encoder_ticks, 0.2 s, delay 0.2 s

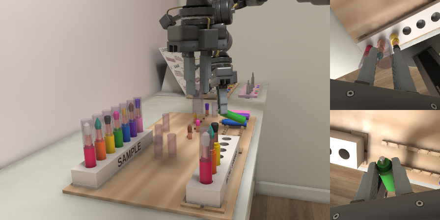R joints 96 41 -114 123 -59 -1 -22, 414 -211 103, -6 22 -97, 19 -95 -23, 22. L joints 113 8 -111 108 -66 16 139, 467 61 216, 1 0 -100, -77 -64 0, 23. Torso joints 778. Base. Camera 424 650 315, 18 -95 -24, -98 -18 -4
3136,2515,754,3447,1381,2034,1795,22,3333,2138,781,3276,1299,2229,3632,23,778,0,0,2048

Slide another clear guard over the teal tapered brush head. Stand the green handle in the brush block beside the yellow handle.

3110,2518,796,3536,1455,1881,1700,12,3352,2230,768,3391,1303,2206,3646,20,779,0,0,2048
